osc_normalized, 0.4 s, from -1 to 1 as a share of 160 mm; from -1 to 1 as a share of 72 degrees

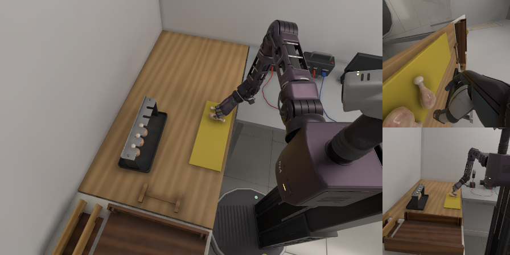R 264 -419 955, 59 -29 -75, 44 90 0, 29, tips 13 10 104, 13 68 105, 6 36 63, -8 34 55, -18 32 50. Base. Camera 401 222 1856, -1 -52 -85, -100 0 1

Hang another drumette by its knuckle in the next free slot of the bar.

[0.074, -0.037, -0.199, -0.003, -0.011, 0.007, 0.30, 0.000, -0.005, 0.000, 0.000, 0.005, 0.000, 0.000, 0.006, 0.004, 0.000, 0.002, 0.010, 0.001, 0.006, -0.002, 0.000, 0.000, 0.000]
